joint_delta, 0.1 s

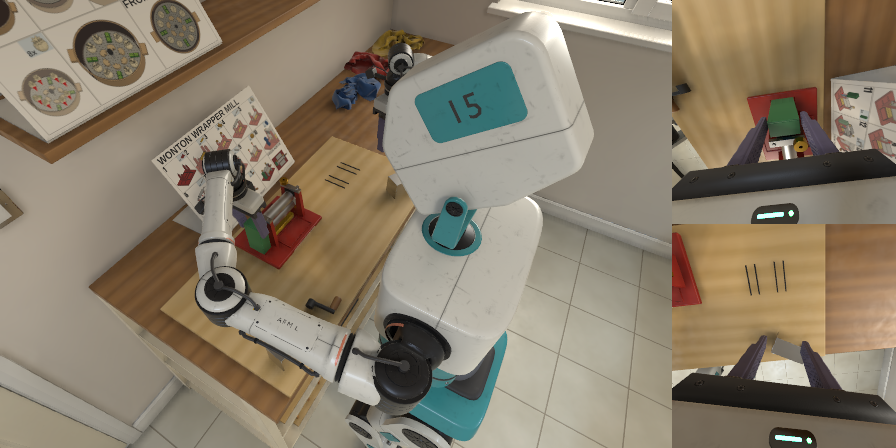R joints -40 100 59 107 -76 105 -138, 370 -431 1050, 0 0 -100, -26 -97 0, 63. L joints 94 10 -84 62 -84 90 -38, 556 11 983, 0 -17 -99, 100 -1 0, 61. Torso joints 352. Base. Camera 33 453 1773, 33 -55 -77, -86 -51 0

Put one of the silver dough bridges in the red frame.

L521498509495511521511500
